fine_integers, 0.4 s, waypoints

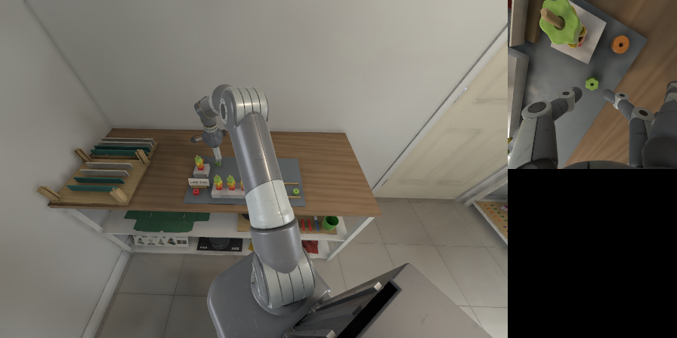R 711 -111 78, -1 0 -100, 98 -22 -1, 36, tips 0 -31 176, 30 124 157, 0 29 178, -30 124 157. Base. Head -33 49. Camera 6 113 790, 55 -36 -75, -55 -84 0
71062,-11128,7766,-24469,-19653,80,3626,0,-3084,17581,3034,12441,15712,0,2871,17798,-3034,12439,15701,0,0,0,-5783,8538

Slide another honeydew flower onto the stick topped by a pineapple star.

71030,-11013,3447,-24437,-19723,11,3617,0,-3078,17575,3034,12350,15768,0,2855,17790,-3034,12440,15755,2,0,-3,-5766,8543
